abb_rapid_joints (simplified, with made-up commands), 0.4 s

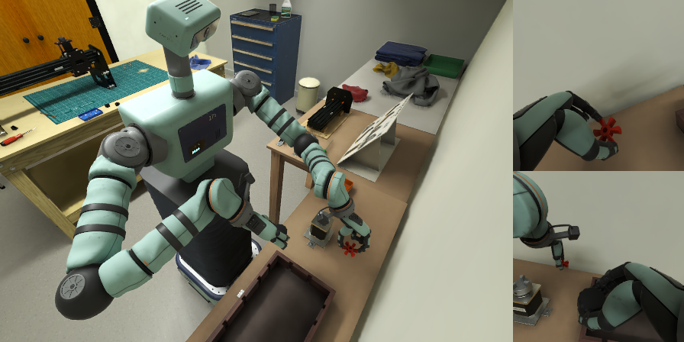R joints 60 61 -53 137 64 -90 142, 440 -87 1027, 15 55 -82, 97 -26 0, 34, tips 13 14 104, 18 62 105, 3 61 105. L joints 61 18 -37 83 52 -107 106, 605 36 958, 7 -20 -98, -95 -32 -1, 23, tips 13 -14 104, 13 -63 105, 5 -37 54. Torso joints 269. Base. Camera 609 -384 1577, -45 56 -69, 79 62 -1
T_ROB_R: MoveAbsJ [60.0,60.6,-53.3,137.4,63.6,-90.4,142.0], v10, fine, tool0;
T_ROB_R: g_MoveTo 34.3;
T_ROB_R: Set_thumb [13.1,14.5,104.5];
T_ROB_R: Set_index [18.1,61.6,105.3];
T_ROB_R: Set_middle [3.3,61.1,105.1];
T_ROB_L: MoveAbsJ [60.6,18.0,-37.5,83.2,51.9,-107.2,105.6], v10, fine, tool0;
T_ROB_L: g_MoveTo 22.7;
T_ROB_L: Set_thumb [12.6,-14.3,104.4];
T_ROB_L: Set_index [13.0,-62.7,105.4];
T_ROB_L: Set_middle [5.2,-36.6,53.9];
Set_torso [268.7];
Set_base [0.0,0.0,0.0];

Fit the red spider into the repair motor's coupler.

T_ROB_R: MoveAbsJ [64.6,51.7,-55.2,125.5,63.1,-89.6,138.2], v150, fine, tool0;
T_ROB_R: g_MoveTo 18.9;
T_ROB_R: Set_thumb [15.3,33.6,100.4];
T_ROB_R: Set_index [16.8,50.1,102.3];
T_ROB_R: Set_middle [3.8,54.6,103.3];
T_ROB_L: MoveAbsJ [54.6,27.6,-32.9,104.1,66.7,-113.8,98.7], v300, fine, tool0;
T_ROB_L: g_MoveTo 7.9;
T_ROB_L: Set_thumb [13.9,-33.2,100.6];
T_ROB_L: Set_index [14.9,-44.4,101.2];
T_ROB_L: Set_middle [5.2,-37.6,53.2];
Set_base [0.0,-0.1,0.0];
